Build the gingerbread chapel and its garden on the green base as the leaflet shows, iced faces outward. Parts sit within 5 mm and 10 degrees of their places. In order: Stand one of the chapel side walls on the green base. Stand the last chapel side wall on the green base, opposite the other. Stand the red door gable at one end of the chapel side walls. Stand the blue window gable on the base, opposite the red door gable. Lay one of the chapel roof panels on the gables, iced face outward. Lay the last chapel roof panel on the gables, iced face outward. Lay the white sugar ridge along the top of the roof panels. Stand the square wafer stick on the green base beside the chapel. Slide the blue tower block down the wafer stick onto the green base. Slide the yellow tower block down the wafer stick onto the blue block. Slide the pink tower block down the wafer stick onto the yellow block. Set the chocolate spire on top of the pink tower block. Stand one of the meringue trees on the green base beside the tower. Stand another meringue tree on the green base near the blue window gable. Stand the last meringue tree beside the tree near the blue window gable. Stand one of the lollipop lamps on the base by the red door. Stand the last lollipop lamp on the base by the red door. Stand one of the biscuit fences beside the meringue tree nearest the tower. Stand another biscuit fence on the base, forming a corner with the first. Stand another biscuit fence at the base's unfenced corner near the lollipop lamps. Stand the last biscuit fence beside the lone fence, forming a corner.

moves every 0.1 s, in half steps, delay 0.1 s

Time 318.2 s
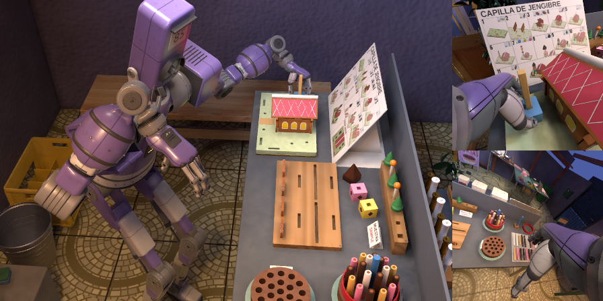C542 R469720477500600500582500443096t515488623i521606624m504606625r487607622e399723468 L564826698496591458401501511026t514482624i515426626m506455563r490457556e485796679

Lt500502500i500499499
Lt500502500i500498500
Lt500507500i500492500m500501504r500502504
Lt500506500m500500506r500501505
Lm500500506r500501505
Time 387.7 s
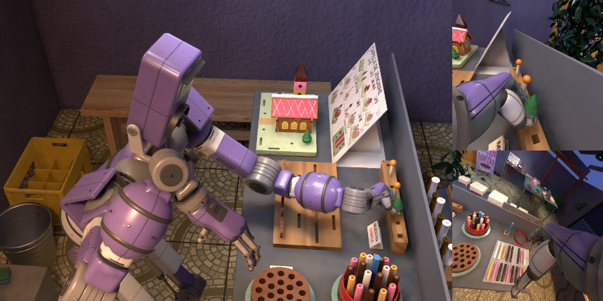C542 R494720425500600500592500460096t515488623i521606624m504606625r487607622e427723403 L623822543570571493490501401018t515477624i515432625m506456573r490460564e520796554

L500498500m500500497r500500497
L500484500m500500497
L500470500t500495499m500500497r500499498
L493464504
L483464513
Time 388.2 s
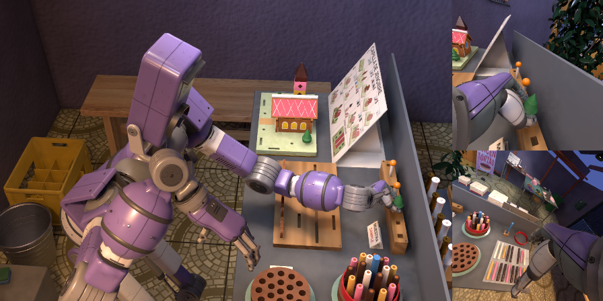C542 R494720425500600500592500460096t515488623i521606624m504606625r487607622e427723403 L623819543570571493489501401018t515477624i515432625m507456568r490459560e520796554

L464472528
L445480541
L434486550
L430488557500500500500e457542565
L431492559e455536567
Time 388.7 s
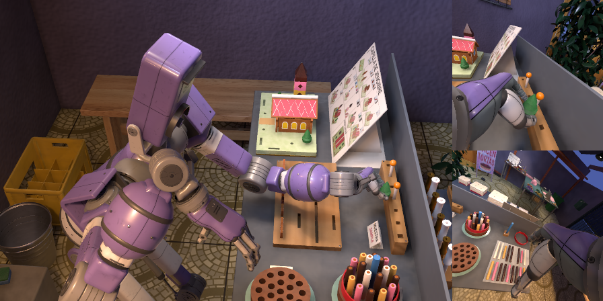C542 R494720425500600500592500460096t515488623i521606624m504606625r487607622e427723403 L610811552570571493489500401018t515477624i515432625m506456567r490459560e511806567

L431496559e452532562
L431500561e449530559
L432502563e447524559
L434502565500496500500e447520557
L436502566500494500500e446516553
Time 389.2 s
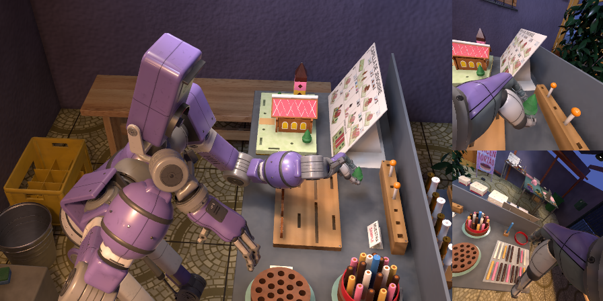C542 R494720425500600500592500460096t515488623i521606624m504606625r487607622e427723403 L593810567570571493489500401018t515477624i515432625m506456567r490459560e500813580

L438506565500492500500e447512549
L439506567500490500500
L439508569500490502500
L443510568500490502500
L446512570500490500500e438500541
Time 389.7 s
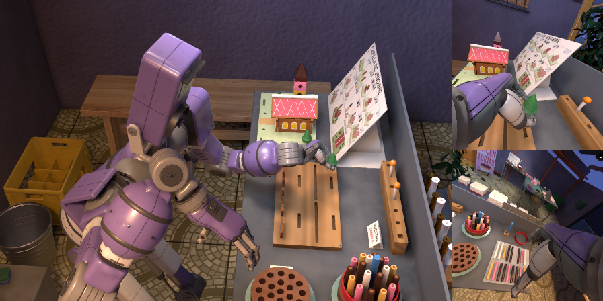C542 R494720425500600500592500460096t515488623i521606624m504606625r487607622e427723403 L576811585571570497496500400018t515477624i515432625m506456567r490459560e485816594

L446512572500490500500e438498541
L449512573500488500500e437496535
L451514575500488500500e435494529
L455516576500490500500e436492525
L458518577500490502500e438490522
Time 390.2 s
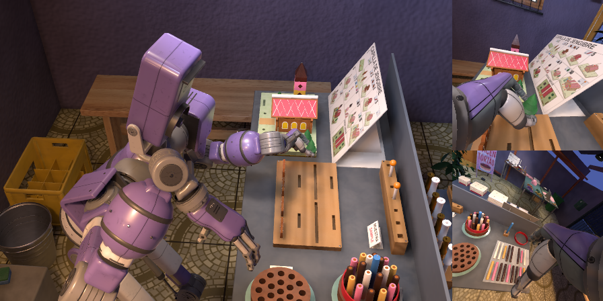C542 R494720425500600500592500460096t515488623i521606624m504606625r487607622e427723403 L561814605571570504506500400018t515477624i515432625m506456567r490459560e467816604

L463518580502490501500e443488519
L467520581502490500500e448488515
L474524577500492500500e456490513
L482526573500494500500e466488511
L490526556e475490506
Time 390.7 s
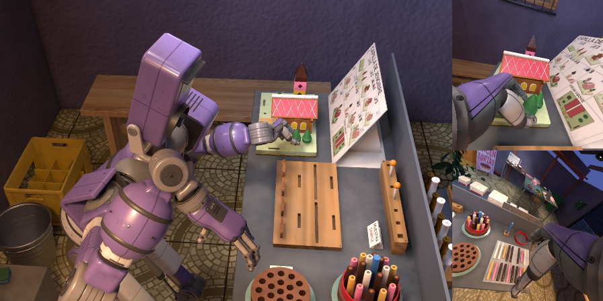C542 R494720425500600500592500460096t515488623i521606624m504606625r487607622e427723403 L552820627570571510514500401018t515477624i515432625m506456567r490459560e452813609

L495524536e484496502
L498516517500498500500e494500500
L500506506
hold
hold
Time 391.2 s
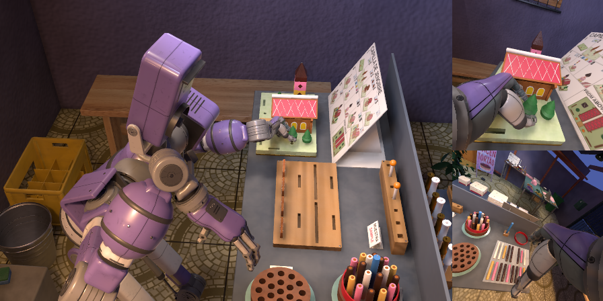C542 R494720425500600500592500460096t515488623i521606624m504606625r487607622e427723403 L550825636570571511516500401018t515477624i515432625m506456567r490459560e448811610

hold
L500504500
L500508500500500498500
L500510500
L498508500
L500506500t499495499m500500499r500500499
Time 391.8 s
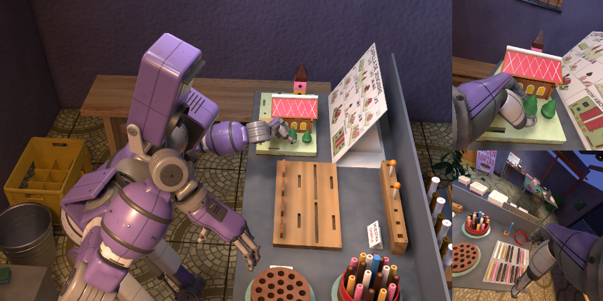C542 R494720425500600500592500460096t515488623i521606624m504606625r487607622e427723403 L550826636570570511516499401018t515477624i515432625m506456567r490459560e447812609

L500504500
L500504500
L500504500
L500506500
L500508500
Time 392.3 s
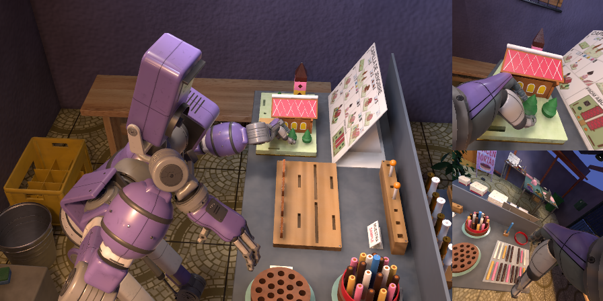C542 R494720425500600500592500460096t515488623i521606624m504606625r487607622e427723403 L550828636571570511516499401018t514477624i515432625m506456566r490459559e447812608

L500510500
L500510500502500500500
L500510500
L500510500
hold
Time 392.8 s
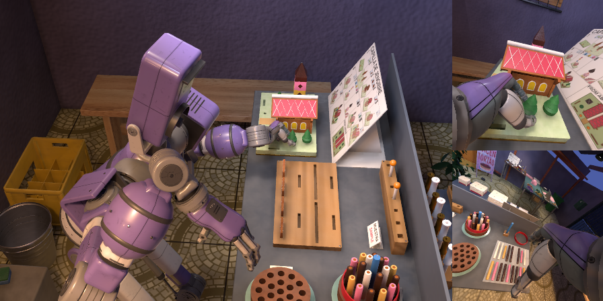C542 R494720425500600500592500460096t515488623i521606624m504606625r487607622e427723403 L550830636571570511516500401018t514477624i515432625m506456566r490459559e446812608

hold
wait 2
L500500500t500498500i500503500
L500498500t499500500i500501500
Lt500501500i500499500
Lt500502500i500498500
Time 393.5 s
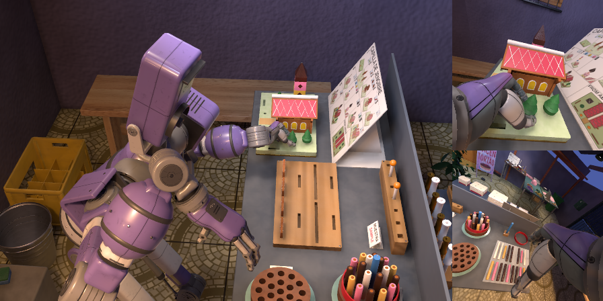C542 R494720425500600500592500460096t515488623i521606624m504606625r487607622e427723403 L550830636571570511516500401019t514477624i515431626m506456566r490459559e446813607

Lt500502500i500497500
Lt500503500i500497500
Lt501503500i500495500m500500503r500501503
Lm500500505r500501505
Lm500500506r500501505
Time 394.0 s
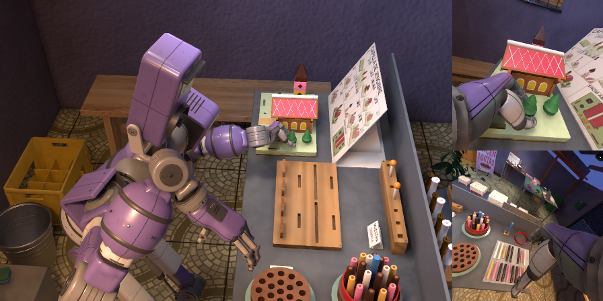C542 R494720425500600500592500460096t515488623i521606624m504606625r487607622e427723403 L550830636571570511516500401024t514481624i515427626m506456567r490459559e446813607

Lm500500505r500500504
L498498500
L487486497r500500502
L474474496e475490508
L466468494e470486510
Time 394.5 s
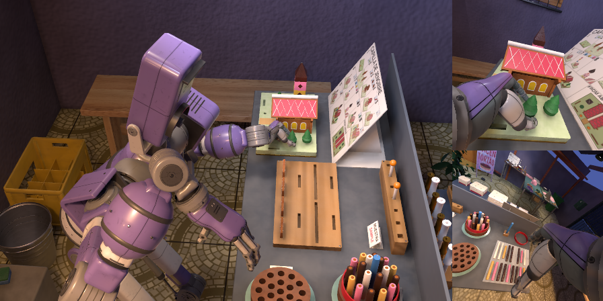C542 R494720425500600500592500460096t515488623i521606624m504606625r487607622e427723403 L549829636571570511516500401026t515482624i515425626m506456574r490460565e445812607

L465464492t500498501i500504500m500500501
L467458477t500495501i500506500
L479452460t500495500i500506500
L519452439t500494500i500505500e550512502
L562458428t500496499i500504499m500500499e602520503
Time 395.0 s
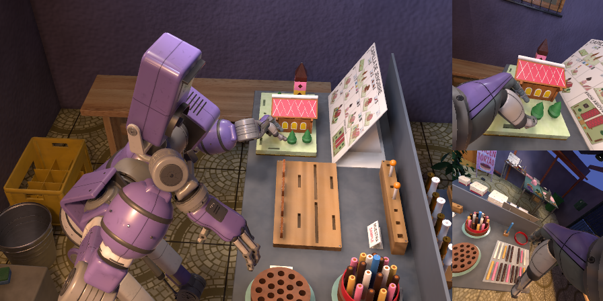C542 R494720425500600500592500460096t515488623i521606624m504606625r487607622e427723403 L541818631571570511516500401020t515478625i515429626m507456574r490460566e440811608

L587466428t501493499i501507499m500500497r500500497e629518496
L596470430500502500500t500499500i500502500m499500500r499500500e631510489
L598474433500510500500t500496499i500504499m500500499r500500499e620500486
L599480437498518500500t500502500i499497500m500500502r500500502e599492485
L600486441498524500500e585486484
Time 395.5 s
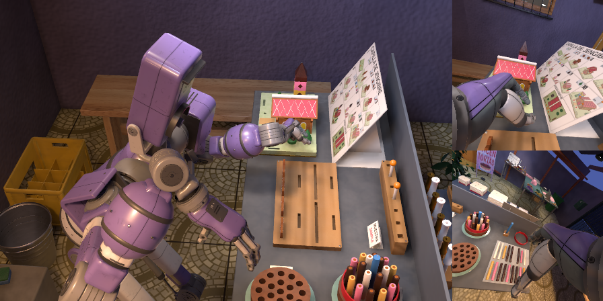C542 R494720425500600500592500460096t515488623i521606624m504606625r487607622e427723403 L563809612571570510513501401012t515472624i516435625m506457573r490460565e471814606

L605490444500530500500r500500501e577482486
L606496446500532500500e569482486
L604500448500532500500e564480484
L605506450498532500500e561478480
L608514454498532500500e558476477
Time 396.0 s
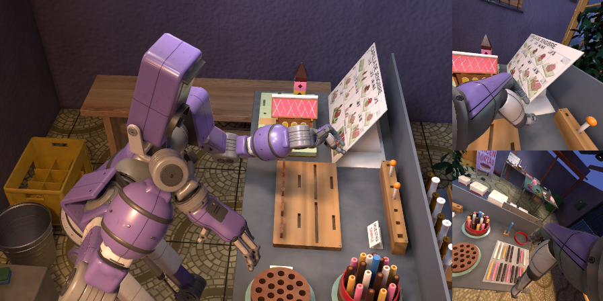C542 R494720425500600500592500460096t515488623i521606624m504606625r487607622e427723403 L591807596570571492488501401014t515474624i515433625m506456574r490460566e493809602

L607524458500528498500e555476473
L602532461500526498500
L579536471498518499500
L559534479
L530522488500504498500
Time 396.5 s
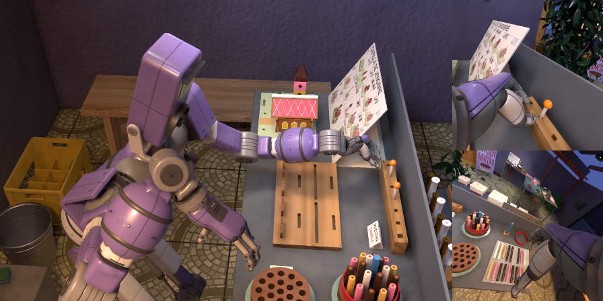C542 R494720425500600500592500460096t515488623i521606624m504606625r487607622e427723403 L618813585566571476465500406014t515474624i515433625m506456574r490460566e508802594

hold
hold
hold
L510512498
L519524493t500498500i500501500
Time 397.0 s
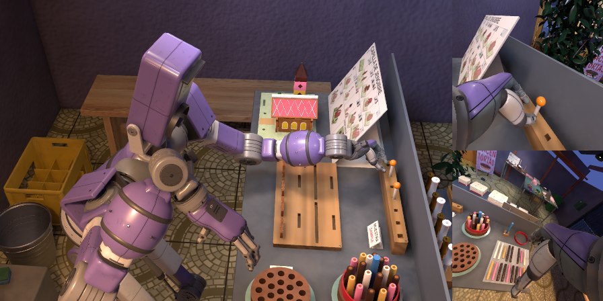C542 R494720425500600500592500460096t515488623i521606624m504606625r487607622e427723403 L621816584566570475464500407014t515474624i515433625m506456574r490460566e510802591

L524526490t500496500i500504500
L520522491
L513514495t500496500i500504500
L506508499t500497500i501504500
Lt500497500i501504500
